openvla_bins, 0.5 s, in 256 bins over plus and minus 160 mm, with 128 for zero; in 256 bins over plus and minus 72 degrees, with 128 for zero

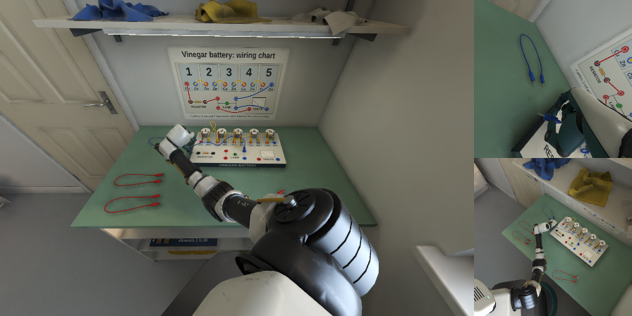R -244 -42 836, 17 58 80, -38 -70 60, 1, tips 18 34 106, 20 56 108, 7 45 63, -10 43 56, -22 42 51. Base. Head -50 45. Camera 1483, 1 -70 -72

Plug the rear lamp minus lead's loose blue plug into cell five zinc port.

151 90 122 147 90 76 1 129 133 125 129 123 125 128 128 128 128 128 128 128 128 128 128 128 128 128 128
